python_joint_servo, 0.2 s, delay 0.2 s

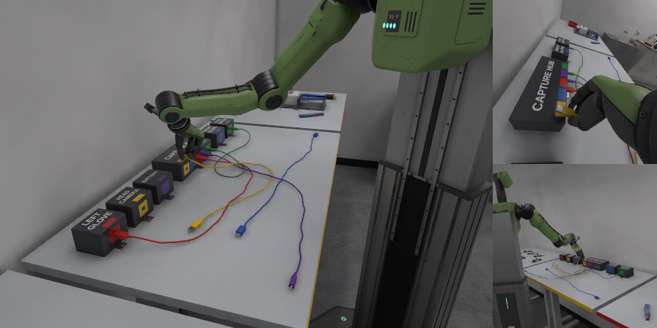R joints 18 33 70 -114 145, 391 -515 93, 11 -21 -97, -93 -37 -2, 9, tips 14 34 124, 24 59 125, 6 57 124, -10 42 56. Torso joints 872. Base. Camera 763 446 517, -48 -77 -41, -85 53 -1
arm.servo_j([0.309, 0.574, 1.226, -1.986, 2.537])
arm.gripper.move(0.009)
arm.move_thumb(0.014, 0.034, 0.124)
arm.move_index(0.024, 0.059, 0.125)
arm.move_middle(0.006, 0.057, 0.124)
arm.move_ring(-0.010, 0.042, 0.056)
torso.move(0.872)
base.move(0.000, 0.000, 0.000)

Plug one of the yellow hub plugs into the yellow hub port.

arm.servo_j([0.204, 0.542, 1.240, -1.962, 2.403])
arm.gripper.move(0.000)
arm.move_thumb(0.017, 0.052, 0.118)
arm.move_index(0.022, 0.048, 0.121)
arm.move_middle(0.005, 0.049, 0.120)
